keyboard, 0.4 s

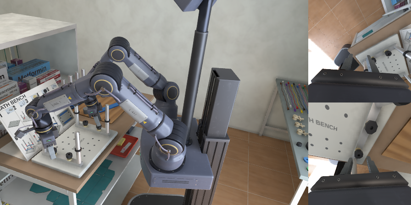R -253 798 1207, 27 96 10, -11 -7 99, 43. L -373 712 816, 8 99 7, -55 -1 84, 42. Base. Camera 1618, 4 47 88, 100 -8 0

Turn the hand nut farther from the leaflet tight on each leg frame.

R> r1 w1 q16 l3 L> d14 f55 w72 i5 q9 l6
